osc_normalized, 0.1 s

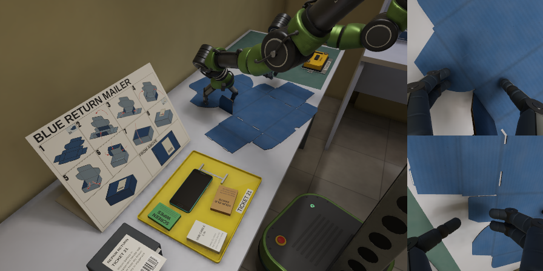R 542 -170 50, 0 21 -98, -12 97 21, 44, tips 0 -31 129, 12 30 130, -12 30 131. L 603 103 21, 24 -15 -96, -63 -78 -3, 89, tips 0 55 145, 12 -52 147, -12 -51 146. Base. Camera -49 808 667, 54 -52 -66, -68 -73 1

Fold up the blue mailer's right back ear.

[0.004, 0.016, -0.070, 0.000, 0.000, 0.000, 0.29, 0.000, 0.000, 0.000, 0.000, 0.000, 0.000, 0.000, 0.000, 0.000, 0.000, 0.000, 0.000, 0.000, 0.000, 0.000, -0.39, 0.000, 0.000, 0.000, 0.000, 0.000, 0.000, 0.000, 0.000, 0.000, 0.000, 0.000, 0.000]
